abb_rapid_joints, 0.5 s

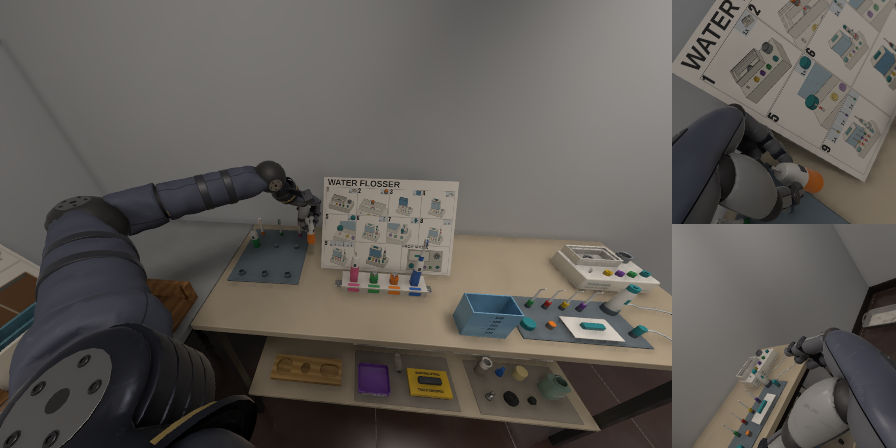R joints -37 32 77 129 99 -56 54, 338 -470 290, 71 67 -21, 69 -72 3, 96, tips 15 -12 123, 21 106 124, 4 106 125, -13 107 122, -28 104 102. L joints 103 83 -102 104 78 -56 23, 530 440 155, 0 1 -100, -100 4 0, 9, tips 15 -29 124, 16 -61 125, 7 -45 62, -10 -43 56, -22 -42 51. Torso joints 640. Base. Head 36 36. Camera 121 51 568, 66 47 -59, 58 -81 0
T_ROB_R: MoveAbsJ [-36.8,31.5,77.1,129.4,99.0,-56.2,53.7], vmax, fine, tool0;
T_ROB_R: g_MoveTo 96.0;
T_ROB_R: Set_thumb [14.9,-12.0,123.1];
T_ROB_R: Set_index [21.1,105.6,124.2];
T_ROB_R: Set_middle [3.9,106.3,125.3];
T_ROB_R: Set_ring [-12.6,106.7,121.6];
T_ROB_R: Set_little [-28.1,104.4,102.2];
T_ROB_L: MoveAbsJ [102.7,82.8,-102.1,104.1,77.7,-55.7,23.1], vmax, fine, tool0;
T_ROB_L: g_MoveTo 9.1;
T_ROB_L: Set_thumb [15.2,-28.9,124.3];
T_ROB_L: Set_index [15.8,-60.8,125.5];
T_ROB_L: Set_middle [6.8,-45.3,62.4];
T_ROB_L: Set_ring [-10.0,-43.4,55.5];
T_ROB_L: Set_little [-21.8,-41.5,50.5];
Set_torso [640.2];
Set_base [0.0,0.0,0.0];
Set_head [35.6,35.9];

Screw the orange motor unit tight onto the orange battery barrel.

T_ROB_R: MoveAbsJ [-36.8,31.6,77.0,129.3,99.0,-56.1,53.7], vmax, fine, tool0;
T_ROB_L: MoveAbsJ [107.0,61.2,-106.4,110.4,60.0,-87.4,92.8], vmax, fine, tool0;
T_ROB_L: g_MoveTo 0.0;
T_ROB_L: Set_thumb [17.1,-45.5,119.5];
T_ROB_L: Set_index [18.5,-44.2,119.5];
T_ROB_L: Set_middle [6.7,-45.3,62.3];
T_ROB_L: Set_ring [-10.3,-42.8,55.6];
T_ROB_L: Set_little [-21.4,-41.5,50.4];
Set_head [35.5,35.9];
